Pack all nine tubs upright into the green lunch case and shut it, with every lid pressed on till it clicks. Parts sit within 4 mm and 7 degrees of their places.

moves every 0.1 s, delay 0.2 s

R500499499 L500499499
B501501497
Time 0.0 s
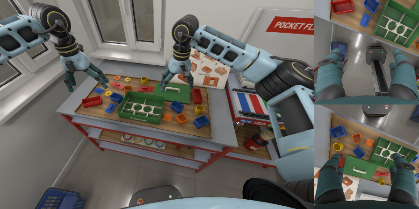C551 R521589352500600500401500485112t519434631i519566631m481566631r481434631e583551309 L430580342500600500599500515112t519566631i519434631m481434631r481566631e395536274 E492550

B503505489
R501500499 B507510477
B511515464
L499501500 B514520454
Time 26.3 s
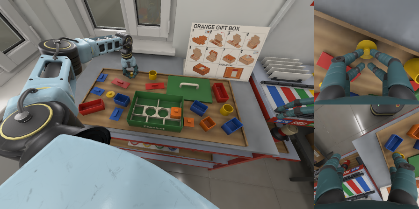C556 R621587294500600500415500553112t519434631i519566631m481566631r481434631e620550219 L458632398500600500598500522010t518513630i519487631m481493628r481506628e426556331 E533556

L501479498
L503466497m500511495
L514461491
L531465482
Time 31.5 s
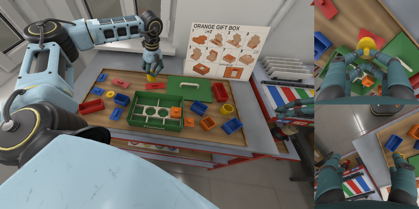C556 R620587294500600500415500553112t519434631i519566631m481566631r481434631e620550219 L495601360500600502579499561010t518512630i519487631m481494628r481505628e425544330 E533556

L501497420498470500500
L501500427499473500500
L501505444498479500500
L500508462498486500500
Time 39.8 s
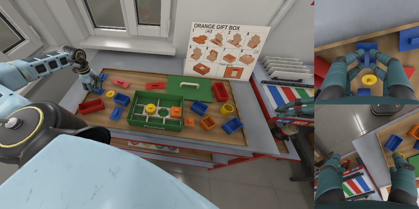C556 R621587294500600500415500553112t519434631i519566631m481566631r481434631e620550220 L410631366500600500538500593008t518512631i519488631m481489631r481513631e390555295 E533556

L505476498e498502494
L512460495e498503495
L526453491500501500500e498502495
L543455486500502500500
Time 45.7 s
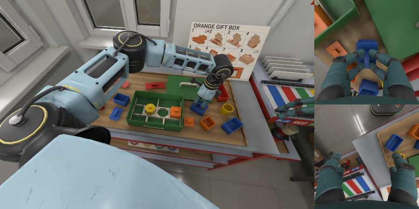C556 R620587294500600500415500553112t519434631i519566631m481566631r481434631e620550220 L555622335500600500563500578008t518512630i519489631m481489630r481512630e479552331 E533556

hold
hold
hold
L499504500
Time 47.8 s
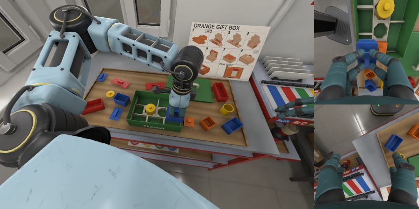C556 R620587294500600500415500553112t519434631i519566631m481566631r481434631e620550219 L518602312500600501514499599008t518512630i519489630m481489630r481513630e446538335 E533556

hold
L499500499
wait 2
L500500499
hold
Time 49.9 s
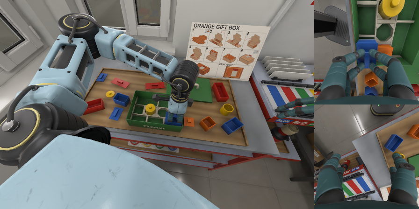C556 R620587294500600500415500553112t519434631i519566631m481566631r481434631e620550219 L518614311500600500514500599008t518512630i519489630m481489630r481513630e448545336 E533556

L499513499
hold
hold
L499501499
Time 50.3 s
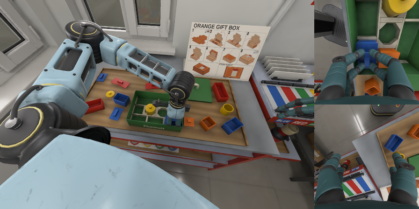C556 R620587294500600500415500553112t519434631i519566631m481566631r481434631e620550219 L518621311500600500514500599008t518512630i519489630m481489630r481513630e448547336 E533556

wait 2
L499500500t500494498i500510496m500510496r500490497
Lt500499500i500499500m500499500r500499500
L499498501t500502500i500498500m500498500r500502500
L499497501t500504500i500496500m500496500r500504500
L500493500t500507500i500493500m500493500r500507500
L502488500t500507500i500493500m500492500r500507500e504492499
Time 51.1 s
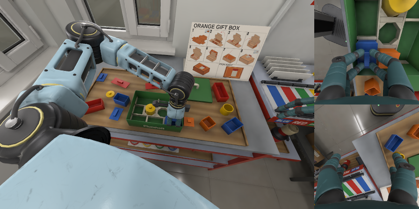C556 R620587294500600500415500553112t519434631i519566631m481566631r481434631e620550219 L518621312500600500514500599013t518515631i519486631m481486631r481515631e448547336 E533556

L512482501t500504500m500495500r500504500
L525479502
L542486504500499500500m500499500
L555495506
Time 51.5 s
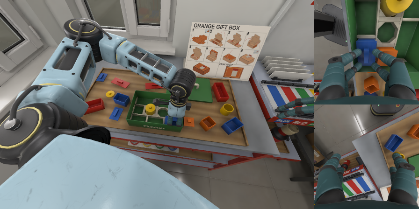C556 R620586294500600500415500553112t519434631i519566631m481566631r481434631e620550219 L522616312500600500514500599025t518521631i519480631m481480631r481521631e451544336 E533556

L557504506500499500500
L552510505
L536513503500499499500
L521513502
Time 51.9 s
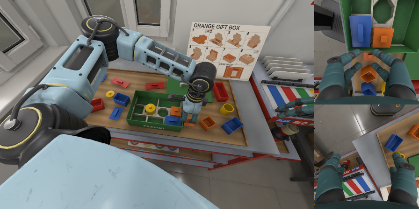C556 R620587294500600500415500553112t519434631i519566631m481566631r481434631e620550219 L537615314499600499513501599025t518521631i519479631m481480631r481521631e467545335 E533556

L508510501
L502505501501500499500
hold
hold
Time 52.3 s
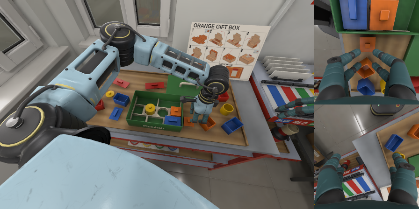C556 R620587294500600500415500553112t519434631i519566631m481566631r481434631e620550219 L545619315500600499512501599025t518521631i519479631m481479631r481521631e472547334 E533556

L499500499
hold
hold
hold
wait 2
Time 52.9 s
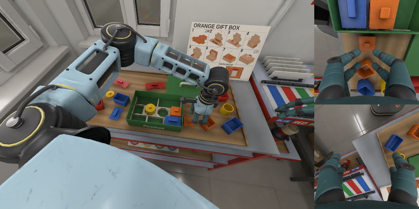C556 R620587294500600500415500553112t519434631i519566631m481566631r481434631e620550219 L545619315500600500512500599025t518521631i519479631m481479631r481521631e472547334 E533556

hold
hold
L498499500
hold
hold
L499499500
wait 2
L499506500
L499513500
L499521500
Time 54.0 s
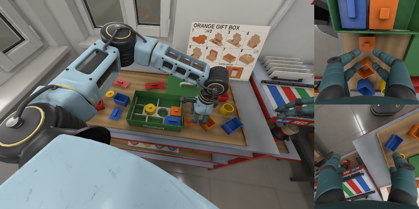C556 R620587294500600500415500553112t519434631i519566631m481566631r481434631e620550219 L545619315500600500512500599025t518521631i519479631m481479631r481521631e472547334 E533556

L499525500
L499525500
L498522499
L498514499
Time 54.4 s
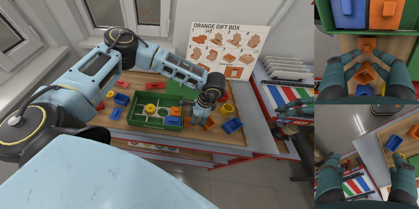C556 R620587294500600500415500553112t519434631i519566631m481566631r481434631e620550219 L545627315500600500512500599025t518521631i519479631m481479631r481521631e473551334 E533556

L498507499
hold
hold
hold
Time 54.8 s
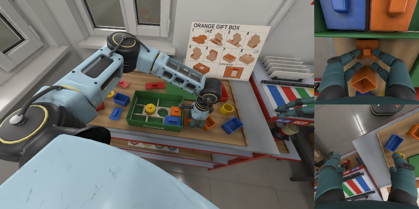C556 R620587294500600500415500553112t519434631i519566631m481566631r481434631e620550219 L544630315500600500512500599025t518521631i519479631m481479631r481521631e473553333 E533556

Lt500490500i500510500m500510500r500490500
Lt500498500i500505499m500505499r500496499
Lt500498500i500503500m500503500r500497500
Lt500496500i500504500m500504500r500496500
Lt500496501r500497501
Lt500496500
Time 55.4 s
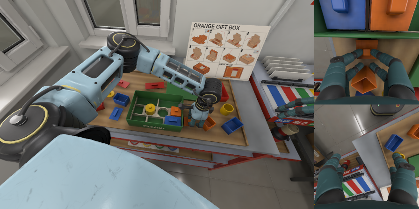C556 R620587294500600500415500553112t519434631i519566631m481566631r481434631e620550219 L544630315500600500512500599017t518517631i519484631m481485630r481516630e473553333 E533556

Lt500499499i500502499r500499499
Lt500493497i500510496m500508497r500492497
Lt500488495i500518492m500515493r500484493
Lt500486494i500521490m500518491r500482491
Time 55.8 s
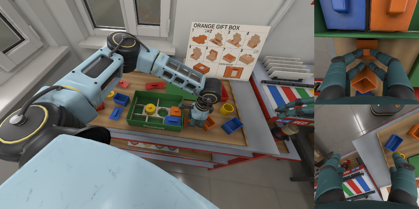C556 R620587294500600500415500553112t519434631i519566631m481566631r481434631e620550219 L544630315500600500512500599013t518514631i519486631m481489630r481512630e473553333 E533556

L499496500m500513493r500487493
L499489500t500486494i500522490m500513493r500487493
L499475500
L499457499
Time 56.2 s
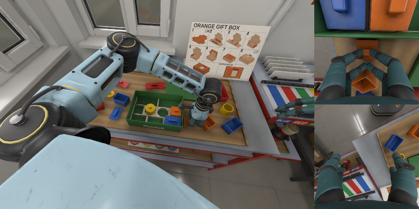C556 R620587294500600500415500553112t519434631i519566631m481566631r481434631e620550219 L545629315500600500512500599011t518513630i519486631m481495628r481506628e473552333 E533556

L509452502500491500500e504477498
L526462508500476500500e521483492
L543479513500463500500
L553494516500455500500
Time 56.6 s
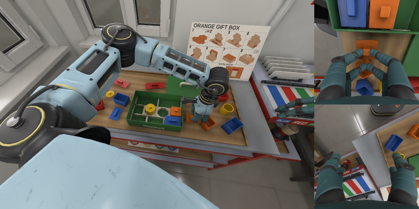C556 R620587294500600500415500553112t519434631i519566631m481566631r481434631e620550219 L548617316500600500504500600010t518513630i519486631m481495628r481506628e474546333 E533556

L549501515500458500500
L538503511500467499500
L523503506501478499500
L511502503
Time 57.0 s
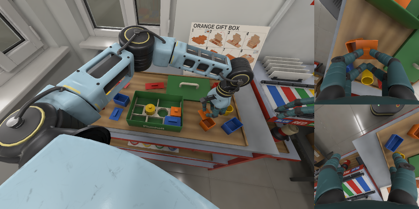C556 R620587294500600500415500553112t519434631i519566631m481566631r481434631e619550219 L564616321499600499456500590010t518513630i519486631m481495628r481506628e487548327 E533556

hold
hold
hold
L499499500500500499500
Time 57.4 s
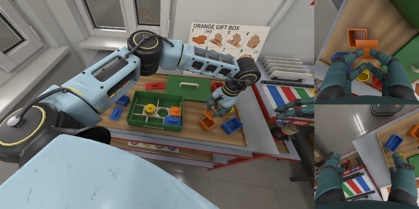C556 R620587294500600500415500553112t519434631i519566631m481566631r481434631e620550219 L566616322500600500450500587010t518513630i519486631m481495628r481506628e491548325 E533556

hold
hold
hold
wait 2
L497500492
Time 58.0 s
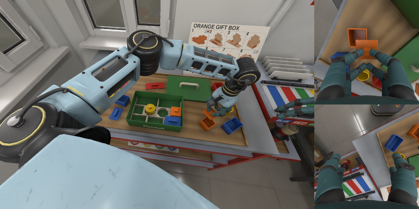C556 R620587294500600500415500553112t519434631i519566631m481566631r481434631e620550219 L566616322500600500450500587010t518513630i519486631m481495628r481506628e490548325 E533556

L495501485
L494502480499500500500
L493504480
L494507484
L496511489
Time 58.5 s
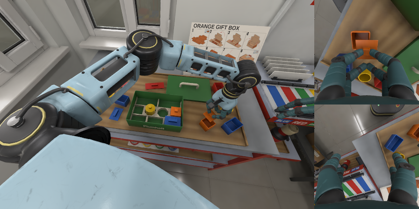C556 R620587294500600500415500553112t519434631i519566631m481566631r481434631e620550219 L565617318500600500450500587010t518513630i519486631m481495628r481506628e490548326 E533556

L498513494
L498515496
L498515498
L498514499
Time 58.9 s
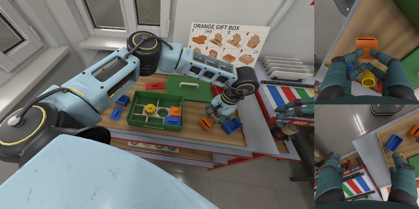C556 R620587294500600500415500553112t519434631i519566631m481566631r481434631e620550219 L565620314500600499450501587010t518513630i519486631m481495628r481506628e490550326 E533556

L498510500
hold
hold
hold
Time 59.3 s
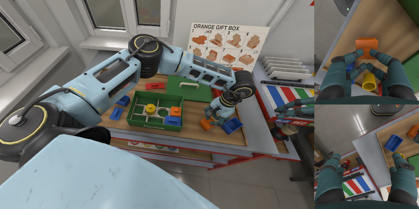C556 R621587294500600500415500553112t519434631i519566631m481566631r481434631e620550220 L565623315500600499450501587010t518513630i519487630m481495628r481506628e491551326 E533556

hold
L498502500
L498493500
L499474500
L496454500
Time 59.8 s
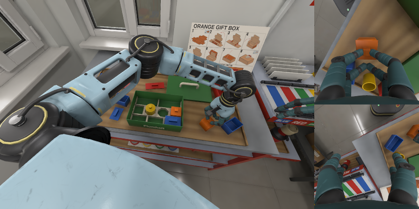C556 R620587294500600500415500553112t519434631i519566631m481566631r481434631e620550220 L565622314500600499450501587010t518513630i519487631m481495628r481506628e491551326 E533556

L485440502500502499500
L470440505500506500500
L451455510500510500500
L435473514500514501500
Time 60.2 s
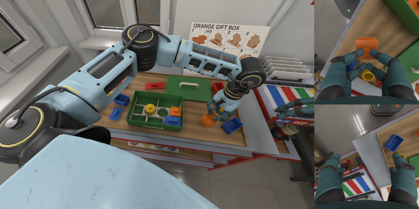C556 R620587294500600500415500553112t519434631i519566631m481566631r481434631e619550219 L561606315501600499452501588010t518513630i519486631m481495628r481506628e485543328 E533556

L425488516500516501500
L420497516500518501500
L419501515500518501500
L418503515499518501500e420504503
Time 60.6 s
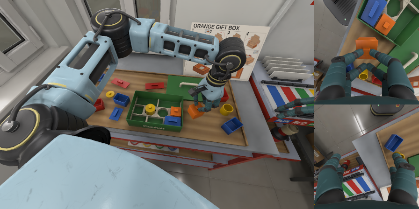C556 R620587294500600500415500553112t519434631i519566631m481566631r481434631e620550219 L540600319501600500467501594010t518513630i519486631m481495628r481506628e464539335 E533556

L418504515499518501500e420505495
L419504516499518501500
L419503516500518501500
L420503515500518502500
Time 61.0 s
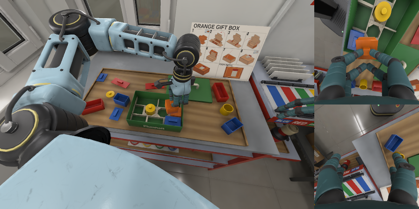C556 R620587294500600500415500553112t519434631i519566631m481566631r481434631e620550219 L511601325501600499489501599010t518513630i519486631m481495628r481506628e437541334 E533556

L424503514500517502500
L431503512500515502500
L446503509500512501500
L462502507500508501500
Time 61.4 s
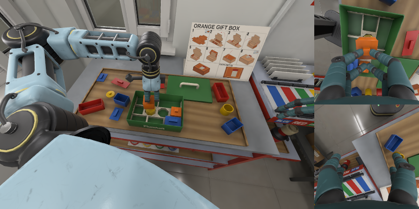C556 R621587294500600500415500553112t519434631i519566631m481566631r481434631e620550219 L490602330501600499505501600010t518513630i519486631m481495628r481506628e413546324 E533556

L478501504500505501500
hold
hold
L499500499500500501500
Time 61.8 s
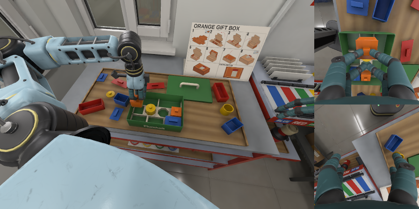C556 R621587294500600500415500553112t519434631i519566631m481566631r481434631e620550220 L480602332500600499513501599010t518513630i519486631m481495628r481506628e405549317 E533556

hold
hold
hold
hold
hold
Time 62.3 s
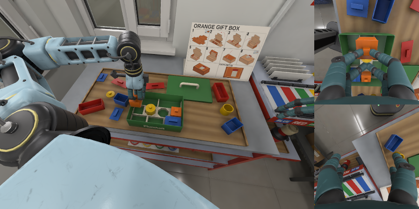C556 R621587294500600500415500553112t519434631i519566631m481566631r481434631e620550219 L480602332500600499513501599010t518513630i519486631m481495628r481506628e405548317 E533556

hold
hold
L500499499
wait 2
L500506498
L500514498499501500500
L499527498
L499536499499501500500
L499537499
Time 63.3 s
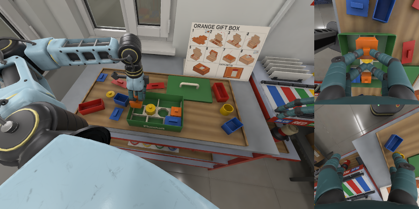C556 R621587294500600500415500553112t519434631i519566631m481566631r481434631e620550220 L480606331499600498513502599010t518513630i519486631m481495628r481506628e405549317 E533556

L499533499
L499526499500500500500
L500521498
L500513499
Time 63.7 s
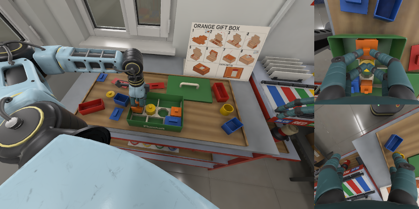C556 R621587294500600500415500553112t519434631i519566631m481566631r481434631e620550219 L480618331499600497514503599010t518513630i519486631m481495628r481506628e406551318 E533556

L500507499
hold
hold
L499499499t500490496i500517492m500510495r500491495
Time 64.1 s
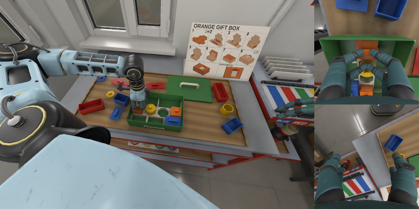C556 R621587294500600500415500553112t519434631i519566631m481566631r481434631e620550219 L480621331499600497514503599011t518513630i519486631m481494628r481506628e406552319 E533556

Lt500497499i500506498m500503499r500497499
L500498499t500501500i500499500m500499500r500501500
L500496499t500503500i500497500m500497500r500503500
L499490500t500505500i500495500m500495500r500505500
L497483503500501500500t500506500i500494500m500491501r500509501
L488476515500503500500i500496500m500490502r500509502
L478474530500506500500t500502500i500498500m500491502r500508502
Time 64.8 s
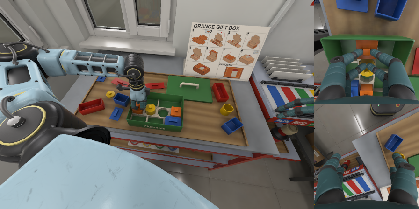C556 R621587294500600500415500553112t519434631i519566631m481566631r481434631e620550219 L480619332499600497514503599021t518518631i519482631m481490629r481511629e406551318 E533556

L466482546501508500500
L457494556501510500500r500504501
L452504562501511500500
L450510565501512500500
